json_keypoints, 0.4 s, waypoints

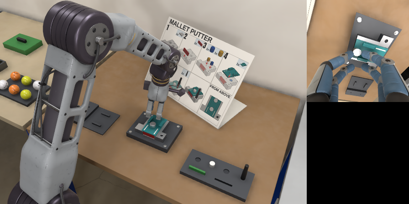R 805 -35 77, -4 13 -99, -95 -32 0, 17, tips 19 -17 146, 18 16 146, -18 16 146, -18 -16 146. Base. Camera 108 -421 842, 65 36 -67, 48 -88 -1
{"arm": {"points": [809.6, -50.0, 196.0, 822.7, -28.6, 77.1, 787.3, -40.5, 77.0], "thumb": [18.6, -17.0, 146.3], "index": [18.4, 16.3, 146.1], "middle": [-18.4, 15.9, 146.1], "ring": [-18.4, -16.2, 145.9]}, "base": [0.0, 0.0, 0.000]}

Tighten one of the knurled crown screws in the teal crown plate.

{"arm": {"points": [810.1, -50.0, 196.2, 800.1, -25.5, 77.4, 789.1, -65.2, 77.3], "thumb": [18.7, -19.2, 147.0], "index": [18.4, 18.6, 146.6], "middle": [-18.4, 18.7, 146.6], "ring": [-18.4, -18.9, 146.5]}, "base": [0.0, -0.1, 0.000]}
